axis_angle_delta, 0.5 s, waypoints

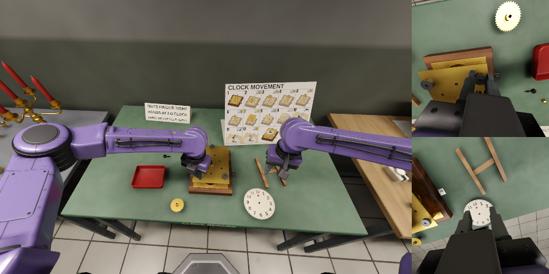R 423 -245 147, 0 0 -100, -23 -97 0, 38. L 440 34 94, 0 0 -100, 37 93 0, 23. Base. Head 0 50. Camera 127 0 695, 64 0 -77, 0 -100 0

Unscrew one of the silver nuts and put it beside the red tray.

right position: 0.0 0.0 0.0
left position: 0.0 0.0 0.0; rotation: 0.00 0.00 1.00 79.0; gripper: 0.0
base: 0.0 0.0 0.0
